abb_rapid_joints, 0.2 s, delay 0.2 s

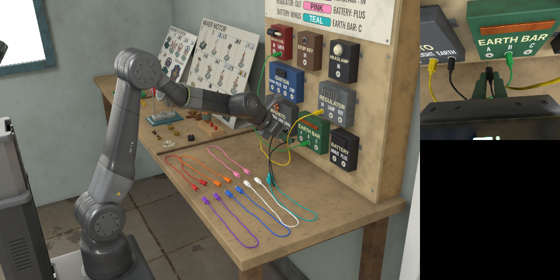R joints -11 31 83 -19 23 25, 719 33 905, 71 0 -71, 0 -100 0, 13. Torso joints 261. Base. Camera -46 -1096 1541, 36 83 -42, 91 -42 -6
MoveAbsJ [-10.8,31.1,82.6,-19.3,22.9,25.4], vmax, fine, tool0;
g_MoveTo 12.9;
Set_torso [261.1];
Set_base [0.0,0.0,0.0];

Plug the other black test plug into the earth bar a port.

MoveAbsJ [-10.6,31.2,82.7,-19.1,22.8,25.1], vmax, fine, tool0;
g_MoveTo 0.4;
